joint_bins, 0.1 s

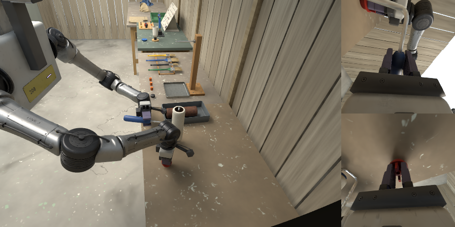R joints 73 20 -92 61 80 -76 51, 639 -144 35, 0 0 -100, -14 -99 0, 17. L joints 31 27 -47 93 123 -33 9, 530 6 128, 24 -97 2, 1 3 100, 28. Torso joints 382. Base. Camera 654 -708 753, -1 78 -62, 100 5 4

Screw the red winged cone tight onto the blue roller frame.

131 129 130 132 129 124 130 0 128 128 128 128 128 128 128 2 128 128 128 128
